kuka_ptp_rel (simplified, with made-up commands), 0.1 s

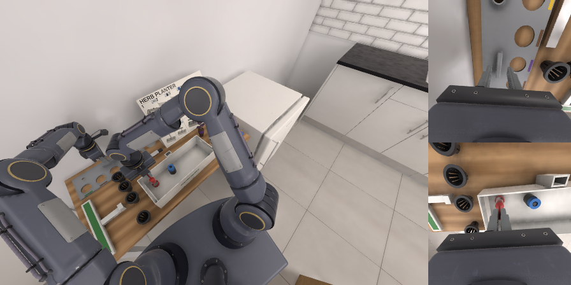R joints -29 50 18 92 -34 59 48, 403 87 116, 0 0 -100, 29 -96 0, 5. L joints 6 60 2 53 -24 67 -71, 640 269 54, 0 0 -100, -97 -26 0, 34. Torso joints 505. Base. Camera 37 -35 710, 51 -30 -81, -50 -86 0

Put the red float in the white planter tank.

R: PTP_REL {A1 0.04, A2 0.26, A3 -0.15, A4 -0.01, A5 -0.11, A6 -0.29, A7 -0.01}
R: GRIP(0.3)
